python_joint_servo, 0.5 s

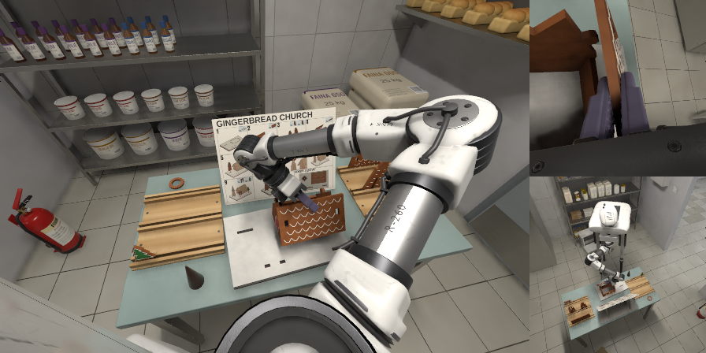R joints 29 113 -109 121 -81 113 129, 607 14 157, -1 -78 -63, -68 -45 57, 8. Torso joints 674. Base. Head 19 47. Camera 246 26 637, 64 22 -73, 32 -95 0
arm.servo_j([0.501, 1.977, -1.904, 2.116, -1.416, 1.979, 2.252])
arm.gripper.move(0.008)
torso.move(0.674)
base.move(0.000, 0.000, 0.000)
head.move(0.331, 0.821)

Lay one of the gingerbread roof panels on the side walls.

arm.servo_j([0.486, 1.979, -1.913, 2.102, -1.416, 1.972, 2.249])
